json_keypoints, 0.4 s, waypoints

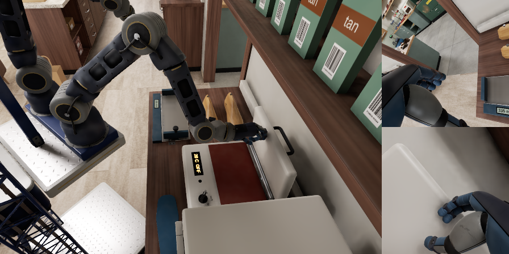R 541 -669 1147, 44 -43 -79, 55 -56 62, 34, tips 13 15 105, 20 63 105, 5 61 105, -8 34 56. L 603 -59 1310, 0 0 -100, -100 0 0, 81, tips 13 10 103, 18 -89 104, 3 -89 105, -11 -90 102. Camera -29 -821 1747, 56 43 -71, 62 -78 1
{"right": {"points": [488.2, -617.0, 1241.6, 525.6, -653.9, 1130.4, 555.6, -684.3, 1163.8], "thumb": [12.6, 15.4, 104.8], "index": [19.8, 63.2, 105.2], "middle": [5.1, 61.5, 105.1], "ring": [-8.5, 33.7, 55.8]}, "left": {"points": [602.9, -59.5, 1430.4, 552.3, -59.4, 1310.5, 652.9, -59.4, 1310.3], "thumb": [12.6, 10.3, 103.3], "index": [17.8, -89.0, 104.3], "middle": [3.4, -89.5, 105.3], "ring": [-10.6, -90.1, 102.1]}}

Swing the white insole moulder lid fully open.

{"right": {"points": [512.3, -641.4, 1244.1, 549.0, -677.9, 1132.2, 580.3, -709.6, 1167.1], "thumb": [12.7, 15.3, 104.8], "index": [19.8, 63.3, 105.1], "middle": [6.0, 65.7, 106.2], "ring": [-8.5, 33.4, 55.3]}, "left": {"points": [602.5, -59.4, 1430.6, 552.1, -59.3, 1310.6, 652.7, -59.4, 1310.6]}}
